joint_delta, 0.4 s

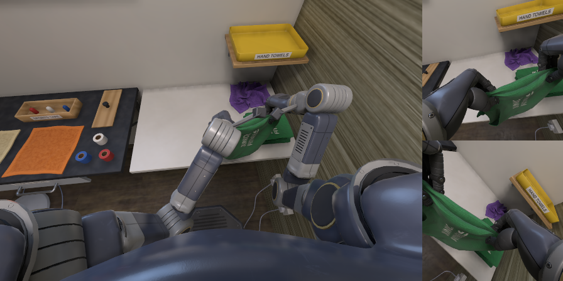R joints 31 23 -13 121 23 -108 -19, 436 -270 1073, 1 -5 -100, 97 24 0, 2, tips 16 35 126, 22 53 126, 2 51 127, -13 48 122, -28 49 110. L joints -67 26 15 108 -30 -94 60, 400 -119 1073, 10 -41 -91, -97 -24 0, 2, tips 14 -35 125, 21 -52 126, 1 -52 126, -13 -47 121, -27 -49 109. Torso joints 692. Base. Head -6 60. Camera 99 -9 1536, 50 -5 -87, -11 -99 0

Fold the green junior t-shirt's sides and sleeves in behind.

R540509501480530502466498t506550470i496472485m503484491r500500499l500501500 L486521489463481504535498t507452472i497528485m503514492r500500500l500500500 T501 B500500500
